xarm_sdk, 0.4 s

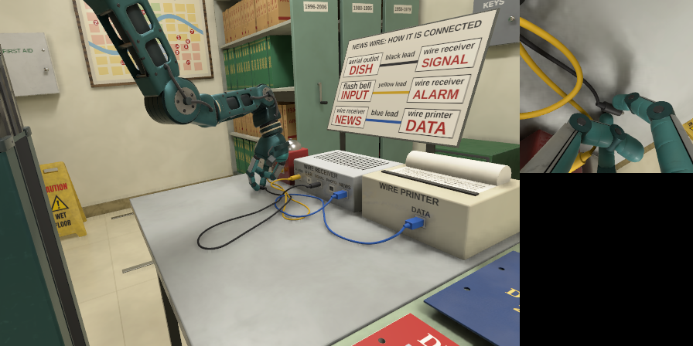R 436 148 13, -16 30 -94, -46 82 34, 26, tips 0 29 107, 15 9 152, -15 9 153. Base. Camera 40 -635 298, 43 86 -27, 88 -47 -8
arm.set_servo_cartesian([436.2, 148.2, 13.2, 159.8, 0.3, -150.8])
arm.set_gripper_position(151)
arm.move_thumb(0.0, 29.3, 106.5)
arm.move_index(15.2, 8.8, 152.5)
arm.move_middle(-15.1, 8.7, 152.7)
base.move(0.0, 0.0, 0.0)

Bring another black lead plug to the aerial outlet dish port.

arm.set_servo_cartesian([435.4, 147.3, 10.8, 160.0, 0.0, -150.8])
arm.set_gripper_position(29)
arm.move_thumb(0.0, 29.7, 105.9)
arm.move_index(3.0, 1.8, 145.1)
arm.move_middle(-2.1, 1.0, 145.3)
